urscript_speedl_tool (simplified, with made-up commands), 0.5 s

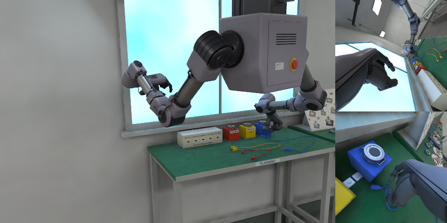R 604 525 1730, -20 98 -8, 84 21 50, 5, tips 15 32 109, 22 61 110, 5 44 74, -11 40 66, -27 38 59. L -13 217 1516, 40 69 60, -83 55 -8, 11, tips 15 -28 125, 22 -65 126, 5 -43 74, -11 -40 66, -27 -37 60. Base. Camera 555, -1 21 98, 100 4 0

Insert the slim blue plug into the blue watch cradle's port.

right: speedl(in_tool([0.013, -0.007, 0.012, -0.31, 0.07, -0.03]), a=5)
right: rq_move(240)
right: set_thumb([0.000, 0.000, 0.000])
right: set_index([0.000, 0.000, 0.000])
right: set_middle([0.000, 0.000, 0.000])
right: set_ring([0.000, 0.000, 0.000])
right: set_little([0.000, 0.000, 0.000])
left: speedl(in_tool([0.000, 0.000, 0.000, 0.00, 0.00, 0.00]), a=5)
left: rq_move(227)
left: set_thumb([0.000, 0.000, 0.000])
left: set_index([0.000, 0.000, 0.000])
left: set_middle([0.000, 0.000, 0.000])
left: set_ring([0.000, 0.000, 0.000])
left: set_little([0.000, 0.000, 0.000])
set_base([0.000, 0.000, 0.000])
